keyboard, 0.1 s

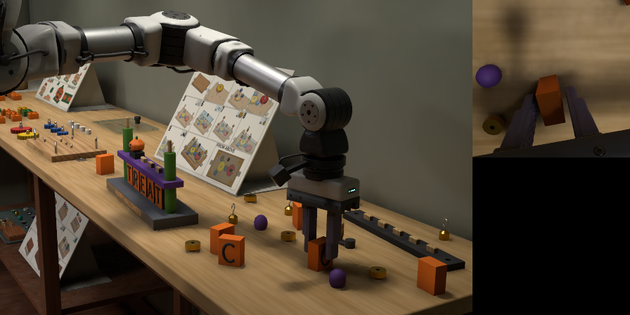R 137 401 1059, 1 100 0, -69 1 72, 34. Base. Camera 434, 0 23 97, 100 0 0

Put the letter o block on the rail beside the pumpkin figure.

> x34
